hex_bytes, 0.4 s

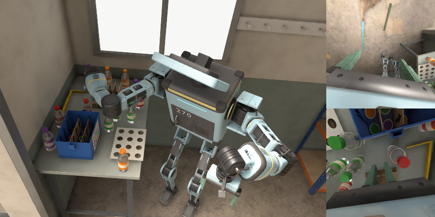R -348 1082 1265, 0 100 0, -100 0 3, 21. L 266 878 523, 0 100 0, -85 0 52, 110. Base. Camera 1255, 5 66 75, 100 -7 0

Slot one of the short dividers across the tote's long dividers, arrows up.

2867318C58097F381CC74800800800800800800000800800800
